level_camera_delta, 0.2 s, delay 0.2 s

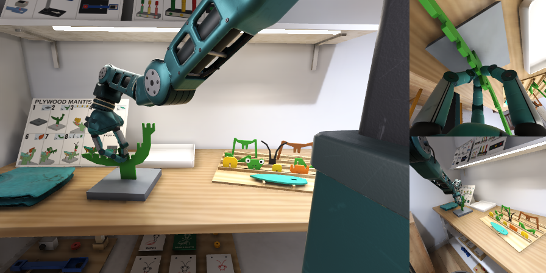R -263 214 592, 29 96 6, 82 -28 50, 1, tips 0 -5 151, 12 7 152, -6 4 152. Base. Camera 1073, 0 24 97, 100 0 0

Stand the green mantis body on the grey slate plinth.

R500505500500500500501t500499500i501500500m499500500 B500500500
